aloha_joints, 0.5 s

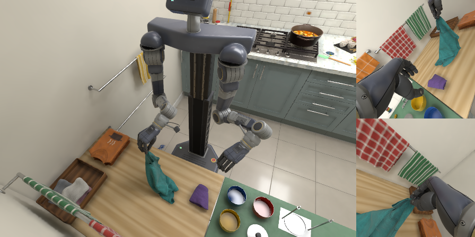R joints -23 11 -20 106 -49 -82 55, 487 -68 1113, 39 -14 -91, 86 -31 41, 0, tips 15 39 125, 23 50 126, 4 49 125, -13 47 122, -28 49 109. L joints 38 5 14 112 53 -104 -67, 373 312 1083, 21 -15 -97, -79 56 -26, 47, tips 15 -16 125, 21 -78 125, 4 -78 125, -13 -78 122, -28 -80 109. Torso joints 782. Base. Camera 829 331 1899, -58 -33 -75, -44 90 -6
[0.663, 0.088, 0.244, 1.948, 0.925, -1.816, -1.176, 0.49, 0.015, -0.016, 0.125, 0.021, -0.078, 0.125, 0.004, -0.078, 0.125, -0.013, -0.078, 0.122, -0.028, -0.080, 0.109, -0.407, 0.189, -0.341, 1.851, -0.857, -1.440, 0.952, 0.00, 0.015, 0.039, 0.125, 0.023, 0.050, 0.126, 0.004, 0.049, 0.125, -0.013, 0.047, 0.122, -0.028, 0.049, 0.109, 0.782, 0.000, 0.000, 0.000]

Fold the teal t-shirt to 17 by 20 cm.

[0.662, 0.088, 0.244, 1.948, 0.925, -1.815, -1.176, 0.49, 0.015, -0.015, 0.124, 0.021, -0.078, 0.125, 0.004, -0.078, 0.125, -0.012, -0.078, 0.121, -0.028, -0.080, 0.109, -0.318, 0.063, -0.277, 1.872, -0.783, -1.283, 0.912, 0.00, 0.019, 0.069, 0.111, 0.019, 0.031, 0.117, 0.005, 0.040, 0.121, -0.013, 0.048, 0.122, -0.028, 0.050, 0.109, 0.782, 0.000, 0.000, 0.000]
